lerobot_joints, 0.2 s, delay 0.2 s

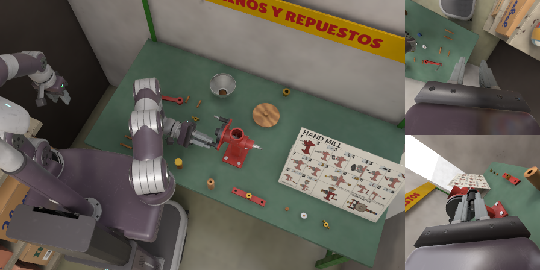R joints -17 86 12 86 120 -88 -131, 323 -311 160, -24 -97 -1, -68 17 -71, 16. L joints 6 -4 14 129 0 40 -6, 313 215 381, 0 0 -100, 0 100 0, 34. Torso joints 817. Base. Camera -232 -443 1515, 39 11 -91, 18 -98 -4
{"right_j1.pos": -16.6, "right_j2.pos": 86.1, "right_j3.pos": 11.7, "right_j4.pos": 85.9, "right_j5.pos": 120.4, "right_j6.pos": -87.7, "right_j7.pos": -131.4, "right_grip.pos": 17, "left_j1.pos": 5.8, "left_j2.pos": -4.4, "left_j3.pos": 14.5, "left_j4.pos": 129.4, "left_j5.pos": -0.3, "left_j6.pos": 40.3, "left_j7.pos": -5.6, "left_grip.pos": 36, "t1.pos": 816.9, "forward.pos": 0.0, "left.pos": 0.0, "turn_left.pos": 0.0}

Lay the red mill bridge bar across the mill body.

{"right_j1.pos": -16.6, "right_j2.pos": 86.4, "right_j3.pos": 11.6, "right_j4.pos": 85.6, "right_j5.pos": 120.4, "right_j6.pos": -87.8, "right_j7.pos": -131.5, "right_grip.pos": 36, "left_j1.pos": 5.8, "left_j2.pos": -4.4, "left_j3.pos": 14.5, "left_j4.pos": 129.4, "left_j5.pos": -0.2, "left_j6.pos": 40.3, "left_j7.pos": -5.7, "left_grip.pos": 36, "t1.pos": 816.9, "forward.pos": 0.0, "left.pos": 0.1, "turn_left.pos": 0.0}
